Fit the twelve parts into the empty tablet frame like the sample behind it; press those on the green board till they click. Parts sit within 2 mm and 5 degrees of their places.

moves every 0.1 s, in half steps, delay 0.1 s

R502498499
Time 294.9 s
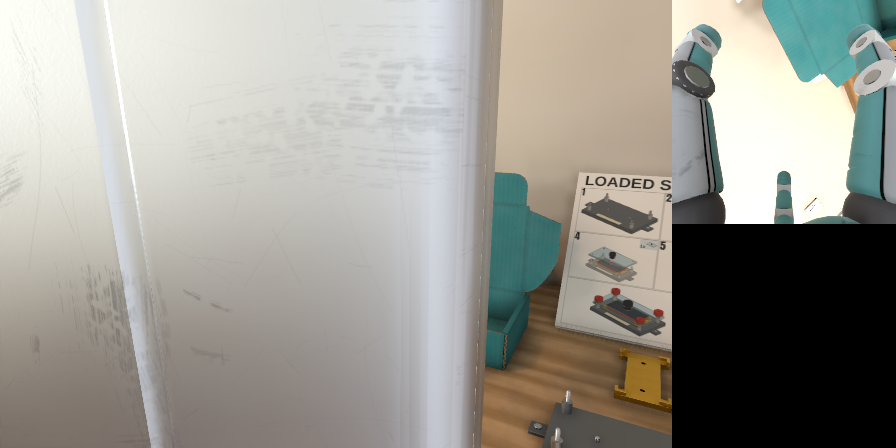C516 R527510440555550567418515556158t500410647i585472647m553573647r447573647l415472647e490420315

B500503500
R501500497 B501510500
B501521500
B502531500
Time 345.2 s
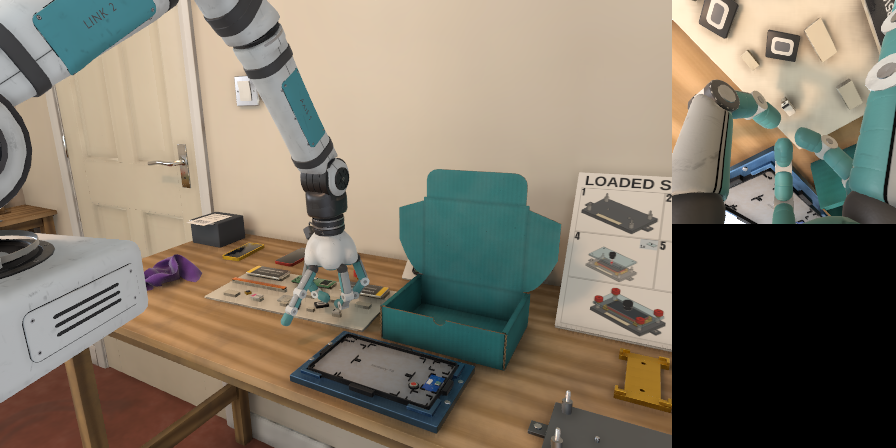C516 R495602466503600505589500454021t500481632i611464631m511515632r489515632l387463629e457459410

R504520505
R500514500
R500508500
hold
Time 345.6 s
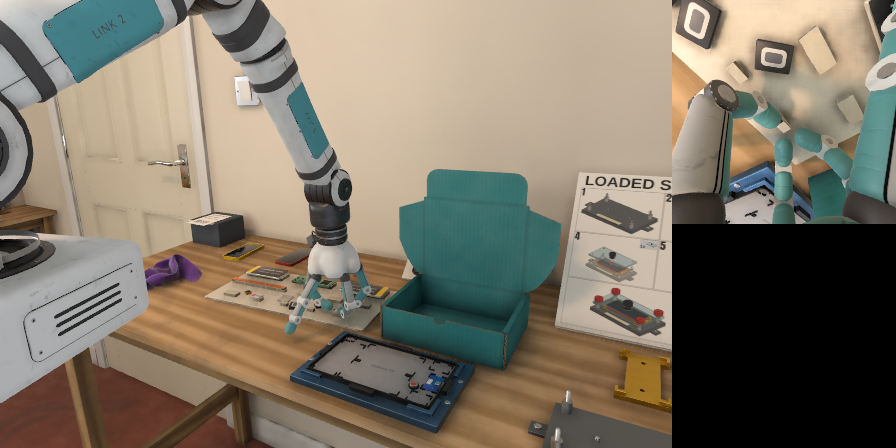C516 R496607468503600505589500454021t500481632i611464631m511515632r489515632l387463629e459463413

hold
Rt500502500m499499500r501499500
Rt500505500m498496500r503496500
hold
Rt500505500m497496500r503496500
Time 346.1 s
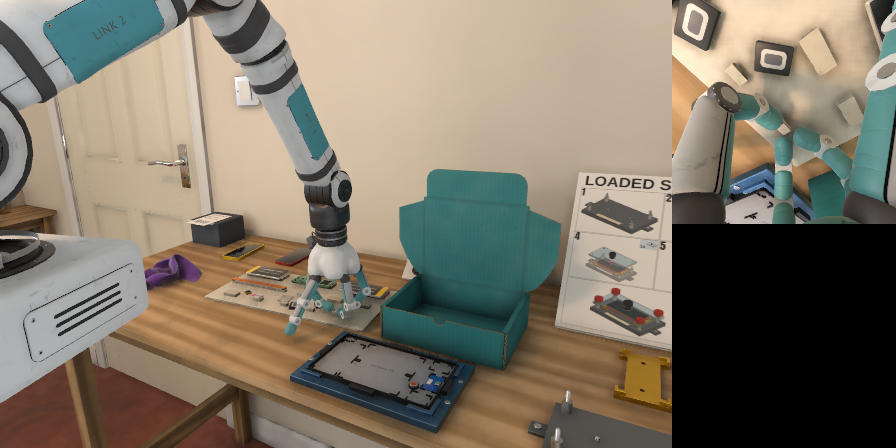C516 R496607468503600505589500454016t500485632i611464631m510513632r490513633l387463629e459464413

Rt500504500m497496500r503496500
Rt500501499i501500499m499500499r501499499l501500501
Ri499500500m500500499l504501503
Ri499501501l505502505
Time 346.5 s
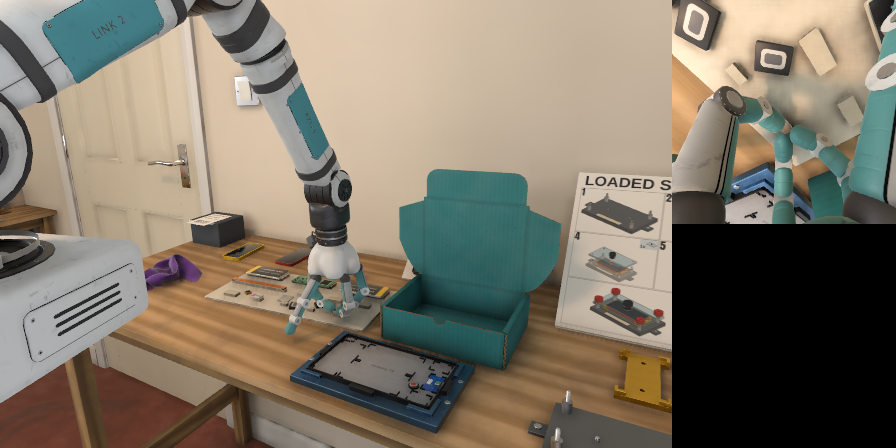C516 R496607468503600505589500454011t500487633i611464631m508511633r492511633l388463629e459463413

Rt500502499i499500501m499498499r501499499l505502505
Rr501499500l504501503
Ri501500499l501500500
Rl500500499
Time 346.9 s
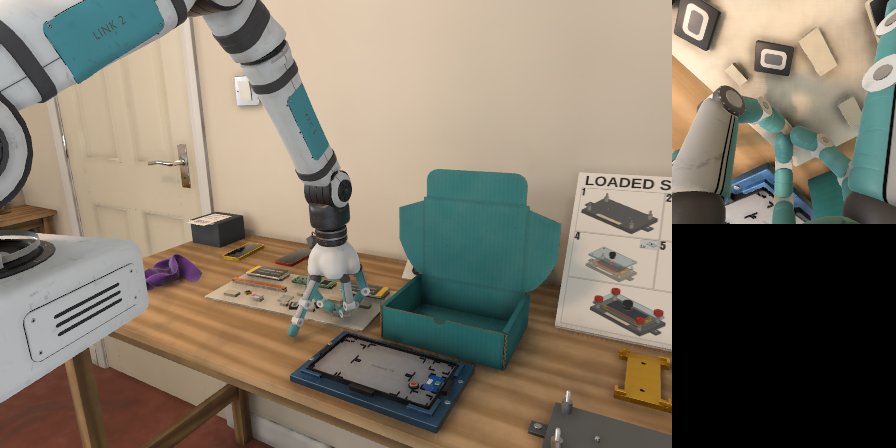C516 R496607468503600505589500454011t500487632i608464633m508511633r492511633l394465635e459464413

R501492497l501501501
R501484496i498500501
R501476491
R502470482498502501500i497501502
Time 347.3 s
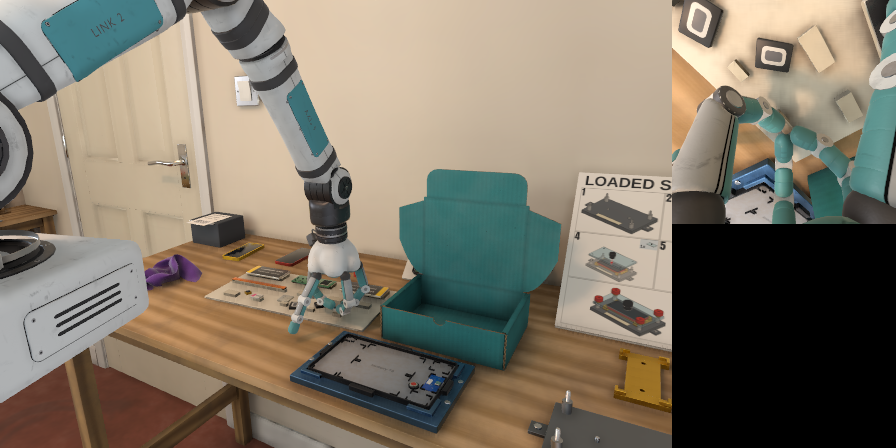C516 R496605467503600505589500454011t500487632i607465634m508511633r492511633l394466635e459462413

R507468459
R510470437496500501500
R514480421
R516490414498502501500
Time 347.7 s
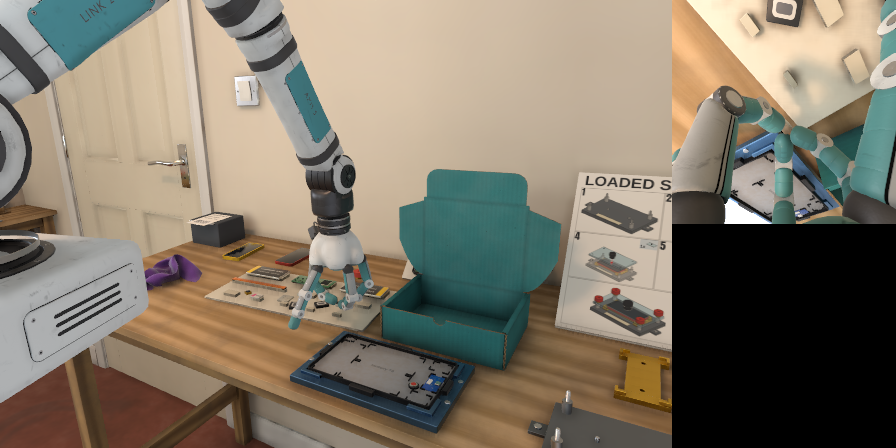C516 R498599457502600503588499453011t500487632i605466635m508511633r492511633l395466636e458456407

R514500419497502503500
R512506432495502504500
R509510452
R504508469498500501500
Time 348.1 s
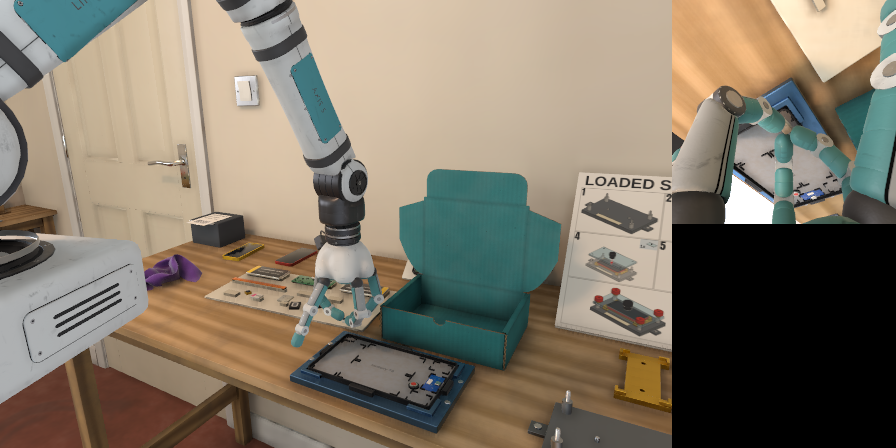C516 R501599441500600501588500452011t500487632i605466635m508511633r492511633l395466636e462452400

R500504483498500501500
hold
hold
hold
R504506505
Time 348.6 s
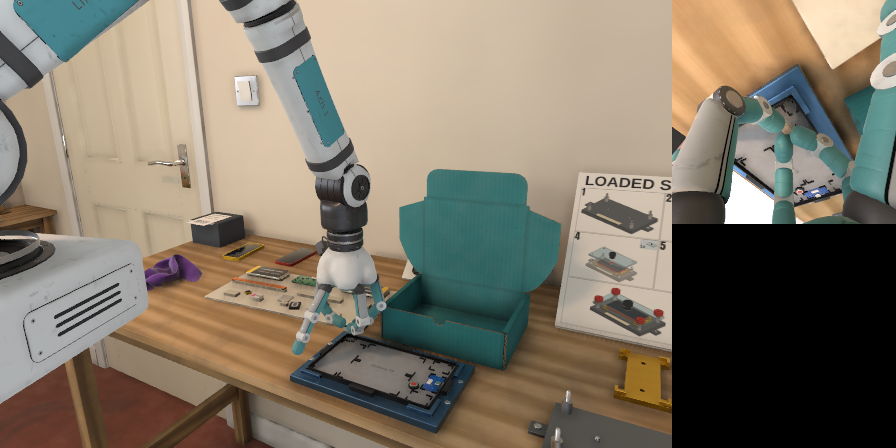C516 R501600438500600500588500452011t500487632i605466635m508511633r492511633l395466636e463452399

R505516509
R505518507
R501516504
R500512500
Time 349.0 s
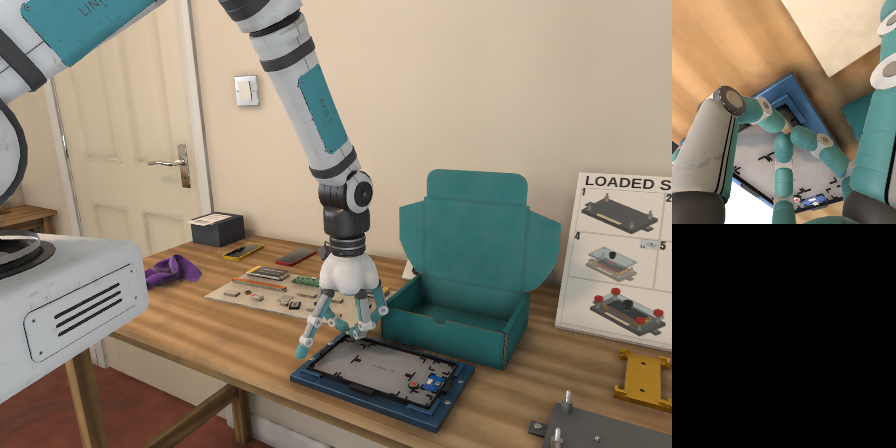C516 R502604440500600500588500452011t500487632i605466635m508511633r492511633l395466636e464454401

R499508498
R499504498
hold
R500500500
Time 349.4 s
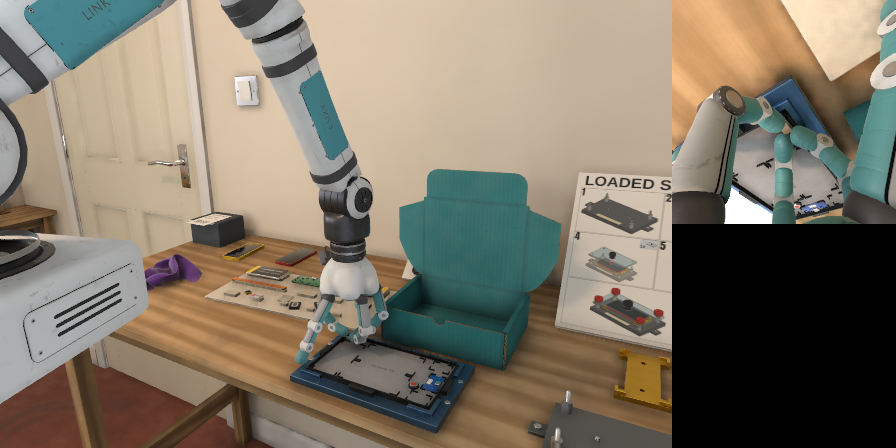C516 R502606440500600500588500452011t500487632i605466635m508511633r492511633l395466636e465456402

hold
hold
R499498498
R497496499
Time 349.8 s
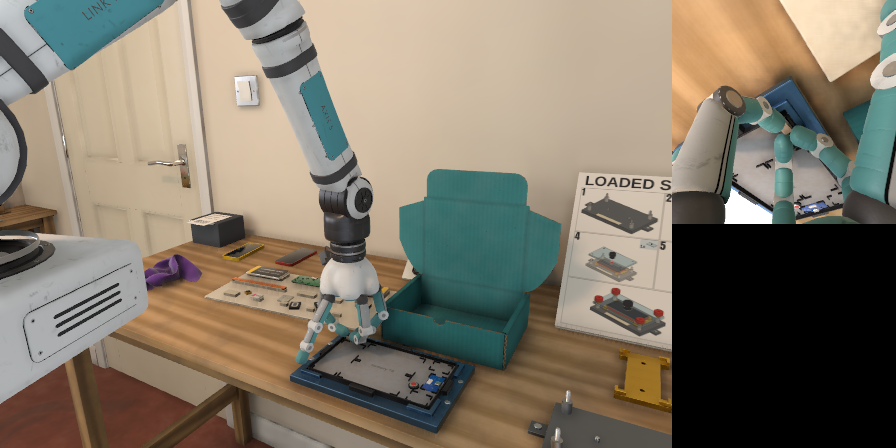C516 R502606440500600500588500452011t500487633i605466635m508511633r492511633l395466636e465456402

R497498499
R499500498
hold
hold
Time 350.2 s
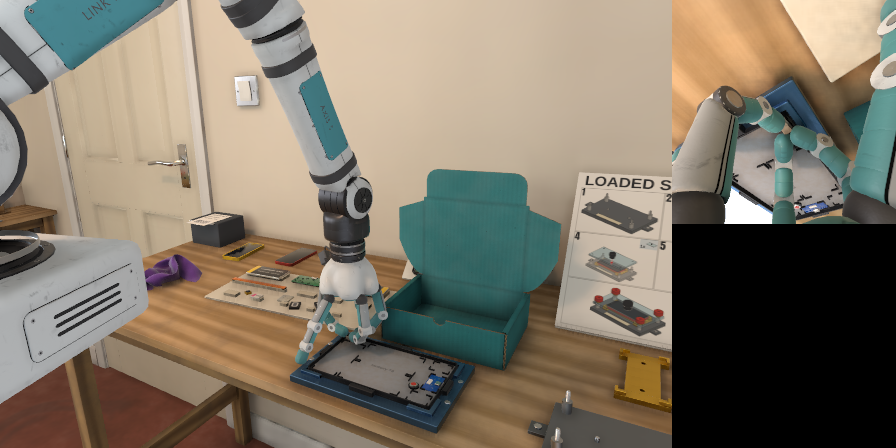C516 R502606440500600500588500452011t500487633i605466635m508511633r492511633l395466636e465456402

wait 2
Rt500501500m500499499
Rt500499500m500499500r500499500
Rm500501500r500501500
Rm501501500r499501500
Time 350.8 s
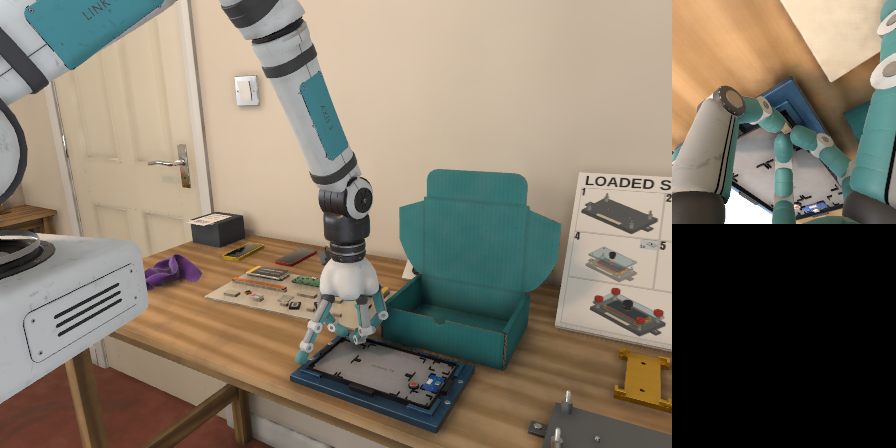C516 R502606440500600500588500452011t500487633i605466635m508511633r492510633l395466636e465456402

Rt500497500i502499498m502503500r498503500l498499498
Rt500497500i505498496r498503500l495498496
Ri506498495l494498495
Ri505499496l495498496
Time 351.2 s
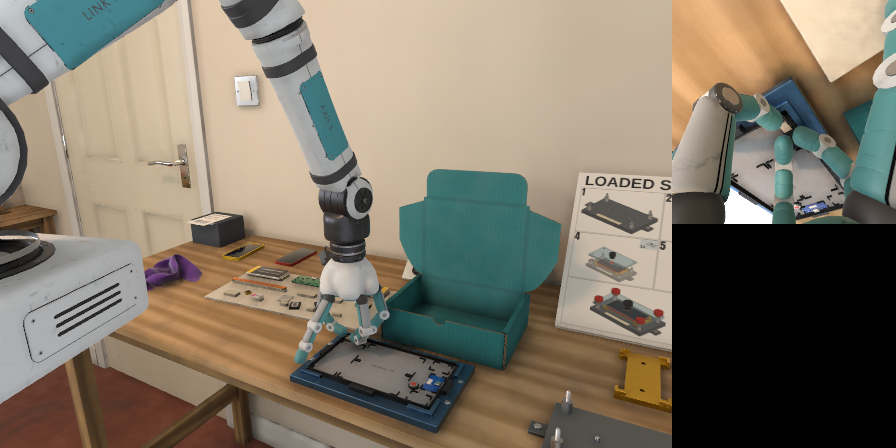C516 R502606440500600500588500452017t500484633i608465633m510513633r490513633l391465633e465456402

R499496498i503499497l497499497
R499492498
R497486497
R495482493i501500499
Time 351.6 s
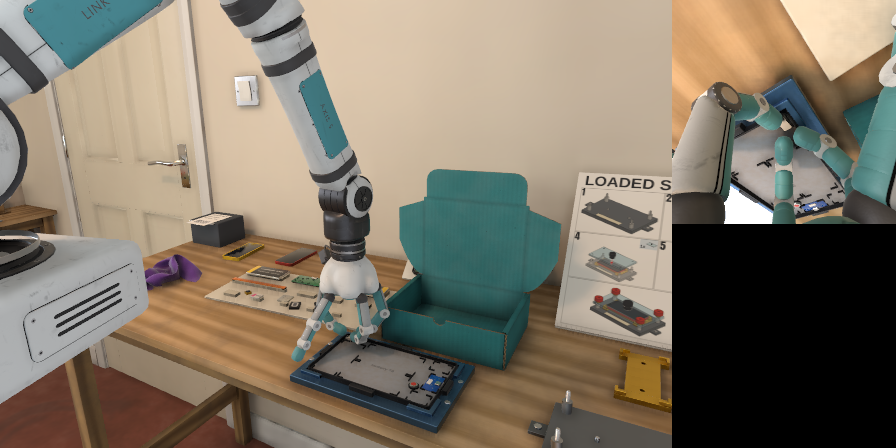C516 R502605440500600500588500452018t500483633i612464630m510514633r490514633l388464630e465456401

R495484491
hold
hold
hold
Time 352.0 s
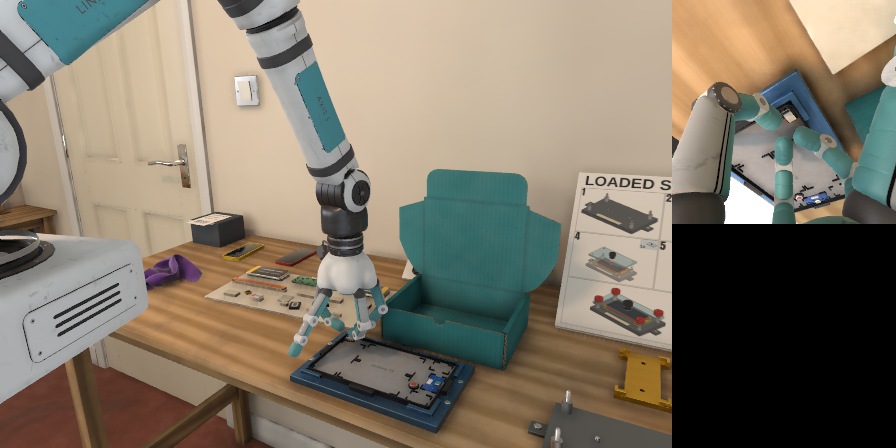C516 R501603439500600500588500452018t500483633i612464629m510514633r490514633l388464629e464453400

R498480505t500496500m502503500r498503500
R491460516502498499500t500493500m504505500r496506500
R478446533508492493500t500490500m505508500r494508500
R468442554516484486500t500489500m506509500r494509500
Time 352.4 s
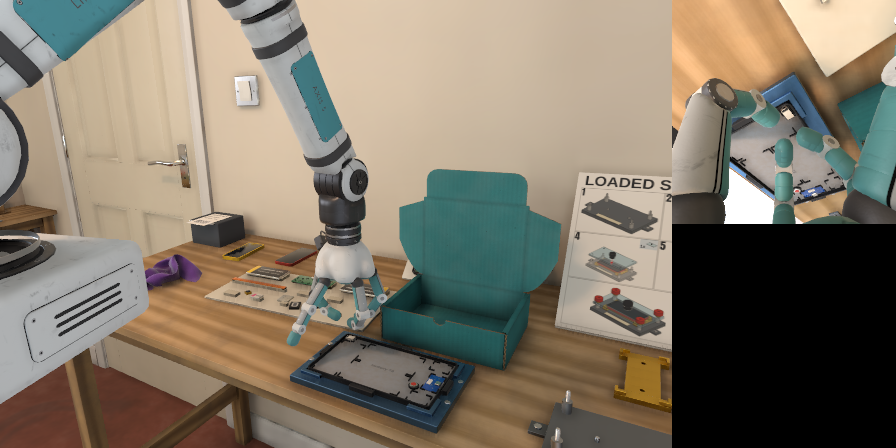C516 R500597442501600501588500453027t500478633i613464629m513517633r488517633l388464629e462451399

R456448573526472478500t500489503m507509503r493509503
R448458588532458472500t500490506m507509507r493509507
R445468596525446474500t500494505r495506506
R444476598514438478500
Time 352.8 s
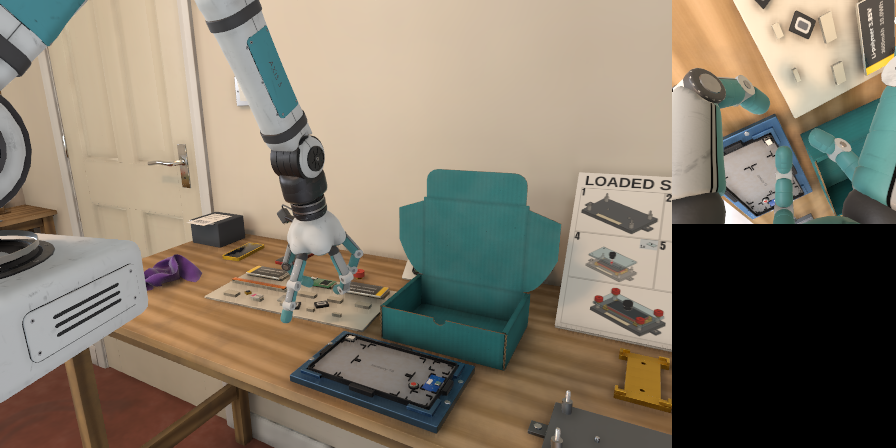C516 R490587460515596522597490476054t500465637i613464629m521528637r479528637l388464629e450442398

R445486602503432480500
R445494602498428482500
R445498602495428480500
R445504602493428481500
